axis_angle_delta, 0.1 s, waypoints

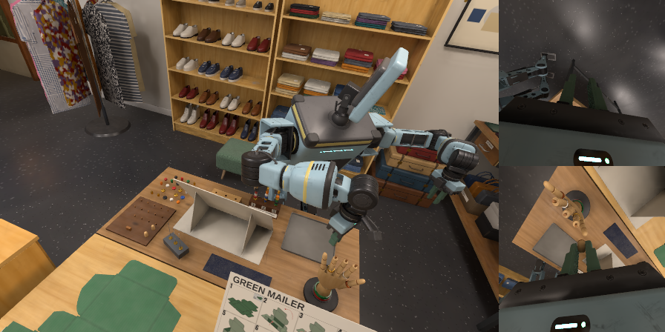R 536 -213 1098, -3 -1 -100, 39 -92 0, 14. L 386 393 1030, 1 -1 -100, 100 -3 1, 23. Base. Camera 896 -644 1703, -75 26 -60, 25 96 10

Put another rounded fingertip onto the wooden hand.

right position: 0.0 -0.1 -0.1; rotation: 0.66 0.09 -0.74 0.4; gripper: 0.0
left position: 0.0 -0.1 0.0; rotation: -0.45 0.52 -0.73 0.2
base: 0.0 0.3 0.4
